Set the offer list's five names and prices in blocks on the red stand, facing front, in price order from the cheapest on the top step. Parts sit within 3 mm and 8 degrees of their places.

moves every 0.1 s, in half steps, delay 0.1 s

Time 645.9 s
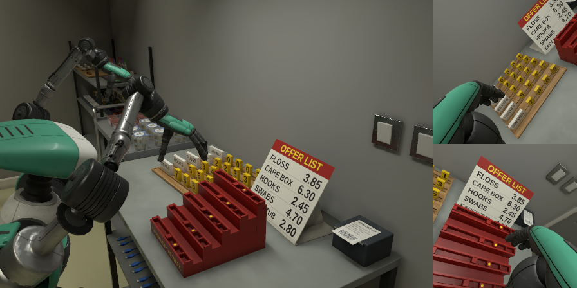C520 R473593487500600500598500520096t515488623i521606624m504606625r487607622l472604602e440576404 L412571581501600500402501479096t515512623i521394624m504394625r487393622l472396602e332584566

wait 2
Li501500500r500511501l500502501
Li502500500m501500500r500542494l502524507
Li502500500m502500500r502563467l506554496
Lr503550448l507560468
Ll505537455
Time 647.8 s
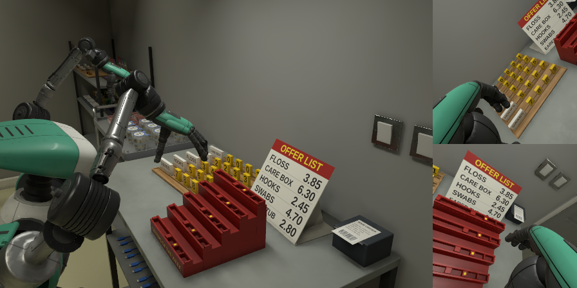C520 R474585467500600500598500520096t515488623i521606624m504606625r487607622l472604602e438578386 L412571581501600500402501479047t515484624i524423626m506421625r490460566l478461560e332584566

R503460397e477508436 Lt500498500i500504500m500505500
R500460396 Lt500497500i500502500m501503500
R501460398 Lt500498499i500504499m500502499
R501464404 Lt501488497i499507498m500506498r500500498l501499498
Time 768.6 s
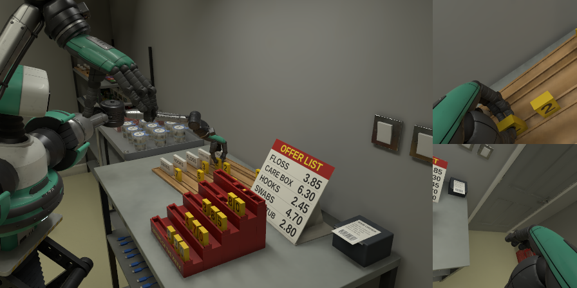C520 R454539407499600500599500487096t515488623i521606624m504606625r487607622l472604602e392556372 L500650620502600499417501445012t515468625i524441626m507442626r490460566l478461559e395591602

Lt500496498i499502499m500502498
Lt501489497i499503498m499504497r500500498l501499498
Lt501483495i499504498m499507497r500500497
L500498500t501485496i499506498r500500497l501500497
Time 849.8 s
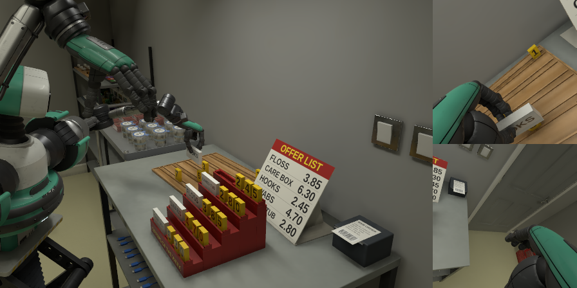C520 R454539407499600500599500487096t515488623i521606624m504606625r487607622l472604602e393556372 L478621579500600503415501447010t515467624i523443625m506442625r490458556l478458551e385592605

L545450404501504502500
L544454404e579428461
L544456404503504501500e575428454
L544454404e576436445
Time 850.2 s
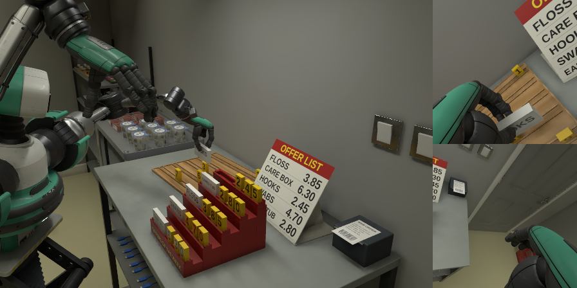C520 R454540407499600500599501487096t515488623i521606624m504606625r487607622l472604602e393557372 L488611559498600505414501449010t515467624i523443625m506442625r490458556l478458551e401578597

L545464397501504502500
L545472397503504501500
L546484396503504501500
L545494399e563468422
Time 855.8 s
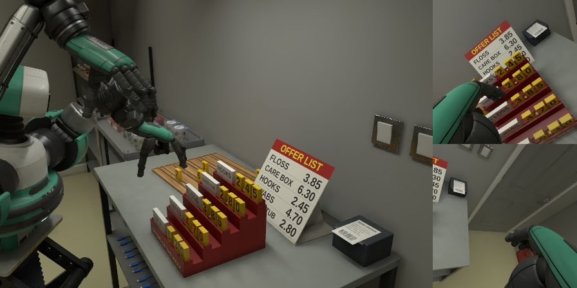C520 R454540407499600500599501487096t515488623i521606624m504606625r487607622l472604602e393556372 L462593469501600500412501452096t515512623i523394624m506394626r490460566l478461560e423544540

hold
hold
hold
hold
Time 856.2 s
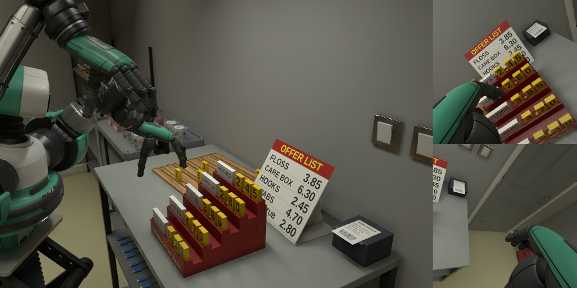C520 R454539407499600500599500487096t515488623i521606624m504606625r487607622l472604602e393556372 L462592469501600500412501452096t515512623i523394624m506394626r490460566l478461560e423544540

hold
hold
hold
hold
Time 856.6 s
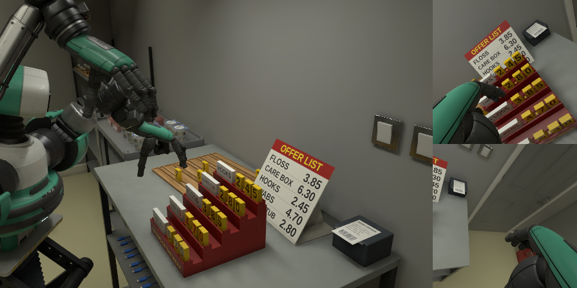C520 R454539407499600500599500487096t515488623i521606624m504606625r487607622l472604602e393556372 L462593469501600500412501452096t515512623i523394624m506394626r490460566l478461560e423544540

hold
hold
hold
hold
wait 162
done
